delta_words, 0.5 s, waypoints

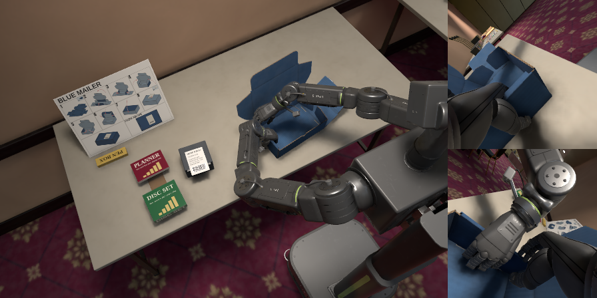R 61 1259 833, -13 99 8, -92 -9 -37, 30, tips 13 18 105, 18 63 107, 4 58 104, -10 61 102, -23 62 92. L 80 1330 764, -7 100 -5, -88 -8 -47, 5, tips 12 -32 103, 17 -51 104, 4 -49 105, -11 -48 101, -24 -49 92. Base. Camera 2112, -8 87 49, 100 9 0

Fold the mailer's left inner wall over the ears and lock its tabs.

R right 3 down 3 away 2 ccw 1 tipright 2 open 3t500501500i500497499m500508504r500500500l500500500 L left 2 down 6 near 1 ccw 3 tipright 1 close 5t500495499i500504499m500505498r501502499l500500500 B500500500
